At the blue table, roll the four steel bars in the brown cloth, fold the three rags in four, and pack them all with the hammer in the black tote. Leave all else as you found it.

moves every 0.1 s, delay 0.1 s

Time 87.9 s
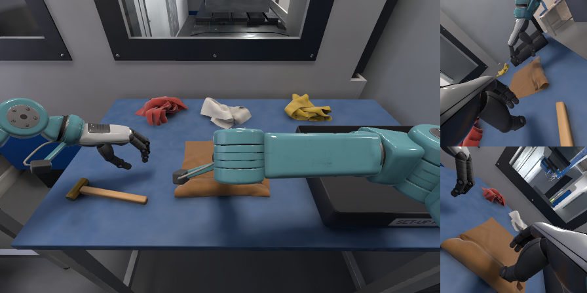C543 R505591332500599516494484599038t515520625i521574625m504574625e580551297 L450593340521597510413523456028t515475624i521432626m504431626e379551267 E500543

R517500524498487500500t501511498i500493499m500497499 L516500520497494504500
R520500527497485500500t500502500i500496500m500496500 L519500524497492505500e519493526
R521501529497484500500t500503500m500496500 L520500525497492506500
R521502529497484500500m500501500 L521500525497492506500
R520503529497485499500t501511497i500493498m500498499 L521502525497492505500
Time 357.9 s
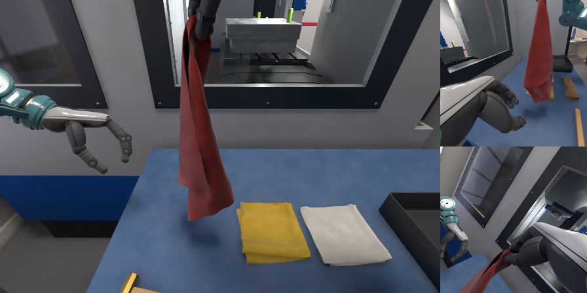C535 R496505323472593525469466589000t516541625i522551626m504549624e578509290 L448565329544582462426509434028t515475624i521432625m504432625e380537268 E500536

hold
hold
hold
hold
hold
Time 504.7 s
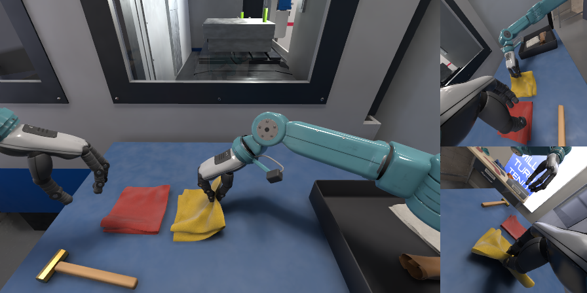C535 R497598335491600500400491500000t516534625i521548625m502548625e583552296 L439569313510598485418500443033t515477624i521430626m504429625e372542255 E500536

hold
Rm503490495
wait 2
R499495500
R498490500500501499500m503490494
R496483500e497486502
R495478501500501500500
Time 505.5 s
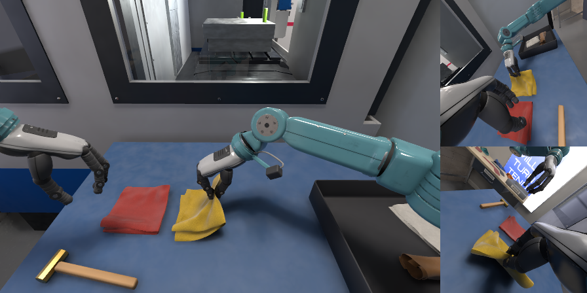C535 R497594335492600500400492501000t516534625i521548625m503548626e582549296 L439569313510598485418500443033t515477624i521430626m504429625e372542254 E500536

R495471502500502500500
R496467501499503500500
R499465502500504500500
R502466502500505500500
R506466502500506500500e506478498
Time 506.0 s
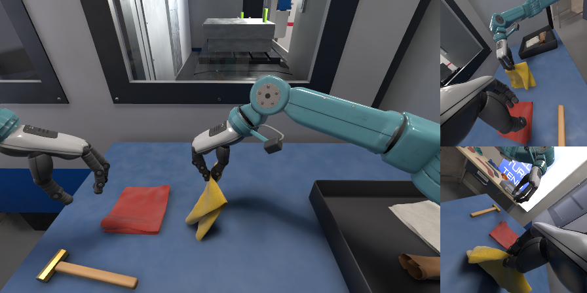C535 R496577336491600501401491507000t516534625i521548625m504548626e582540297 L439569313510598485418500443033t515477624i521430626m504429625e372543255 E500536

R510467502500507500500
R515470503500509500500
R519474503500510500500
R523479503500511500500
R526484503500512500500
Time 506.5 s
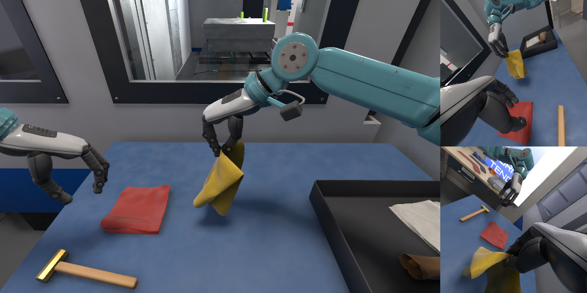C535 R504562337492600502403491524000t516534625i521548625m504548626e589531293 L439569313510598485418500443033t515477624i521430626m504429625e372542255 E500536

R528490502499513500500
R530494502499514500500e525491486
R532496502500514499500
R532495502500514499500
R532497502500514500500
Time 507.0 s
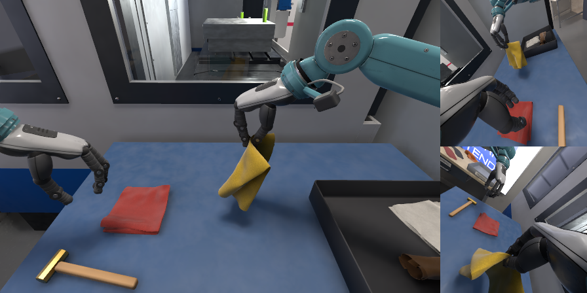C535 R520558339493600504412492547000t516534625i521548625m504548626e602527286 L439569313510598485418500443033t515477624i521430626m504429625e372543255 E500536

R533497503500514500500
R533497502500514500500
R532496502500515500500
R532497502500515499500e517494483
R533497502500514499500
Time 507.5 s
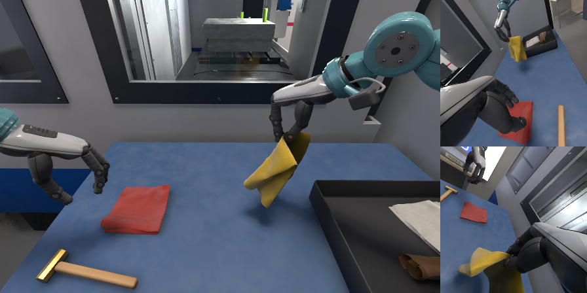C535 R537557340494600506428492569000t515534625i521548625m504548626e613527277 L439569313510598485418500443033t515477624i521430626m504429625e372543254 E500536

R533497502500514500500
R533499502499515500500
R534500502500515500500
R535500501500514500500
R535500501500514500500
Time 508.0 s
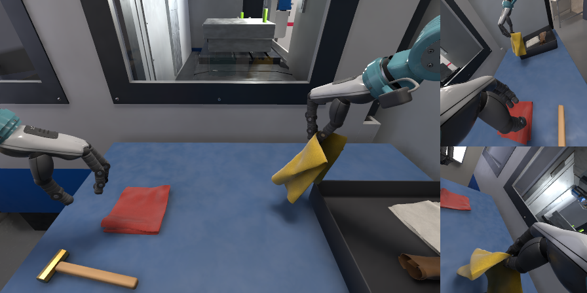C535 R556556341495600507449492586000t515534625i521548625m504548626e621528268 L439570314510598485418500443033t515477624i521430626m504429625e372543255 E500536

R536500501500514499500
R536501501500514499500
R536501501500515500500
R536501501500515500500e510500485
R535501501500514500500
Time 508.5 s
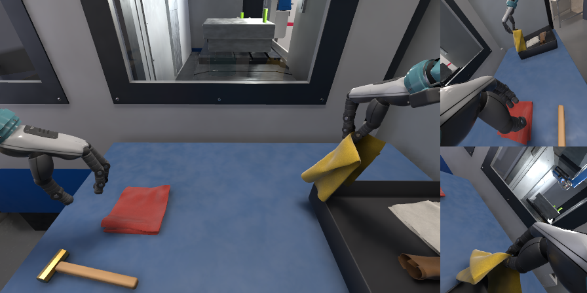C535 R575556341497600508473492596000t515534625i521548625m504548626e627529260 L439569314510598485418500443033t515477624i521430626m504429625e372543255 E500536

R534503501500513499500
R534506501500513499500
R533510501500511500500
R531513501500509500500
R527514501500507500500
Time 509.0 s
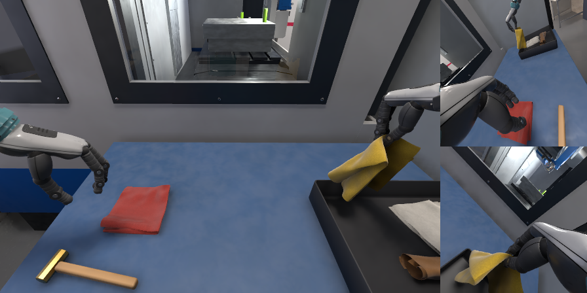C535 R592560341499600508494492599000t514534625i521548625m504548626e631532253 L439569313510598485418500443033t515477624i521430626m504429625e372542254 E500536

R521513501500506500500
R515511501
R511508501500502499500
hold
R501502500
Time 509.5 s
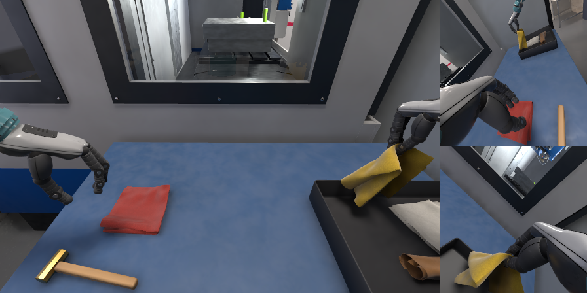C535 R600565342500600508500492600000t514534625i521548625m504548626e632534250 L439569313510598485418500443033t515477624i521430626m504429625e372542255 E500536

hold
hold
hold
hold
hold
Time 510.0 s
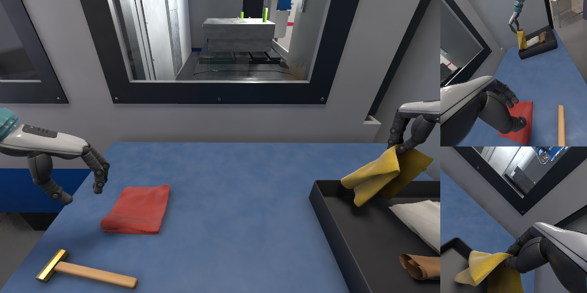C535 R600565342500600508500492600000t514534625i521548625m504548626e632534250 L439569313510598485418500443033t515477624i521430626m504429625e372542255 E500536

hold
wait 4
R501504502
R502508505
R502513508500500501500
R502516511
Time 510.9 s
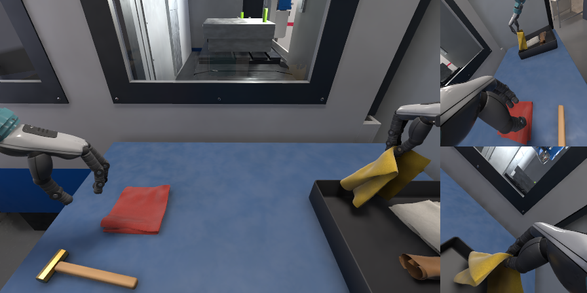C535 R601568344500600508500492600000t514534625i521548625m504548626e632535251 L439569313510598485418500443033t515477624i521430626m504429625e372542255 E500536

R502516514
R502512516e496498509
R501508518
R501505520
R500506519
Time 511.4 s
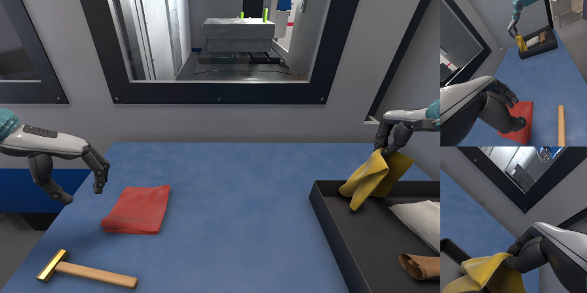C535 R601574353499600508500492600000t514534625i521548625m504548626e629535257 L439569313510598485418500443033t515477624i521430626m504429625e372543255 E500536

R500505516
R500505508501501500500
R500505499
R500507489
R500508483
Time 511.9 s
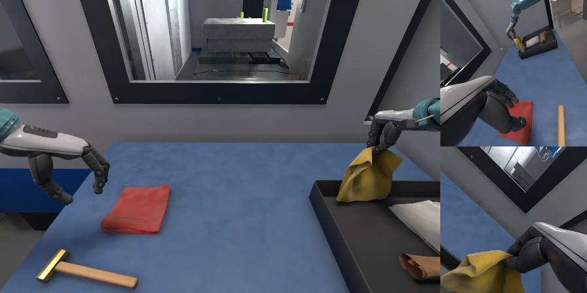C535 R601577355500600509501491600000t514534625i521548625m504548626e628536259 L439569313510598485418500443033t515477624i521430626m504429625e372542255 E500536

R500508480
R500508480
R500508480
R500509480
R500510480
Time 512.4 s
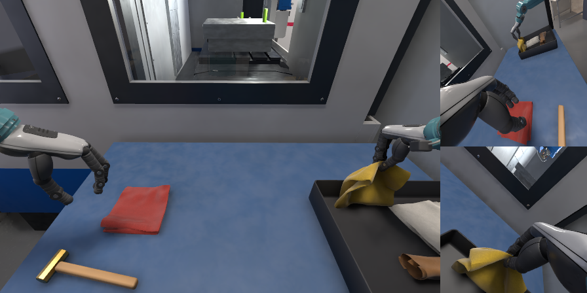C535 R601582344500600509501491600000t514534625i521548625m504548626e633538250 L439569313510598485418500443033t515477624i521430626m504429625e372543255 E500536

R500510481
R500511481
R500512481
R500512482
R500512483
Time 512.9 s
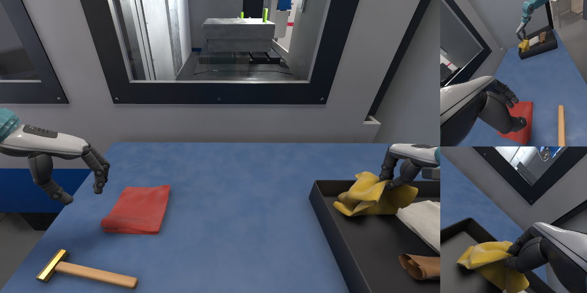C535 R601588334500600509501491600000t514534625i521548625m504548626e635541241 L439569313510598485418500443033t515477624i521430626m504429625e372543255 E500536

R500513483
R500514483
R500514484
R500515484
R500516484
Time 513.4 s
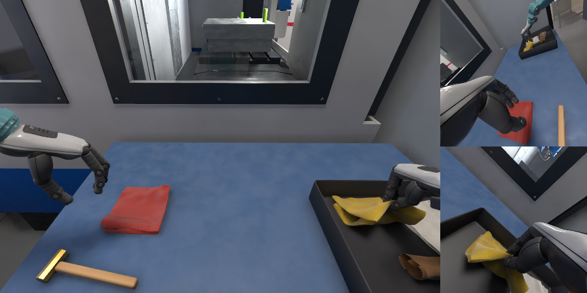C535 R601595325499600509501491600000t514534625i521548625m504548626e637542233 L439569313510598485418500443033t515477624i521430626m504429625e372543255 E500536

R500516485
R500516485
R500516485
R500516486
R500516487
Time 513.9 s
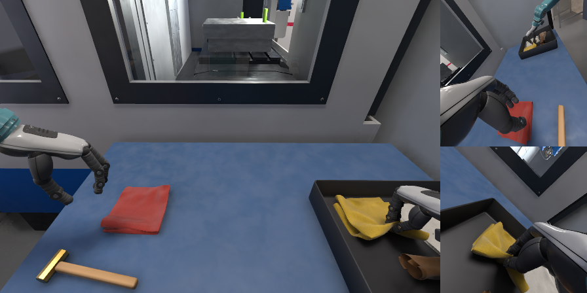C535 R601604318500600509501491600000t514534625i521548625m504548626e637543227 L439569313510598485418500443033t515477624i521430626m504429625e372543255 E500536

R500514490
R500511493
R500506497
hold
hold
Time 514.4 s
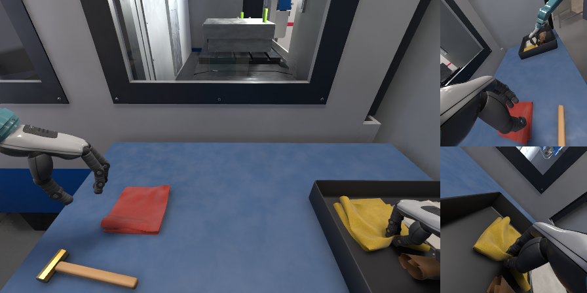C535 R601608314499600509501491600000t514534625i521548625m504548626e637543225 L439569313510598485418500443033t515477624i521430626m504429625e372543255 E500536

hold
Rt504531487i497484492m501493495
R500499499t502512495i499501499m500507499
Rt501491499i500519501m500520500
Rt501482499i499527500m501524501
